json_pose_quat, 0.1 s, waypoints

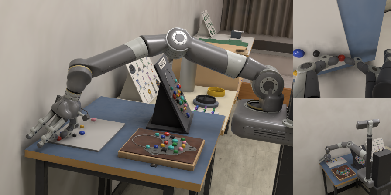R 794 330 856, 27 5 -96, 31 94 14, 15, tips 0 -22 158, 30 122 159, 0 16 161, -30 123 159. Camera 74 1777 1525, 24 -93 -29, -96 -28 8
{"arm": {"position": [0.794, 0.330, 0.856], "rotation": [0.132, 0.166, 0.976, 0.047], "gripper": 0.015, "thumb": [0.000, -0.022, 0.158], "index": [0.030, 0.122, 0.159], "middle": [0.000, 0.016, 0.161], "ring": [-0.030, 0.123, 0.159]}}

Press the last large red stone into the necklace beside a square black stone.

{"arm": {"position": [0.791, 0.330, 0.869], "rotation": [0.129, 0.169, 0.976, 0.047], "gripper": 0.000, "thumb": [0.000, -0.019, 0.157], "index": [0.030, 0.117, 0.164], "middle": [0.000, 0.012, 0.159], "ring": [-0.030, 0.116, 0.165]}}
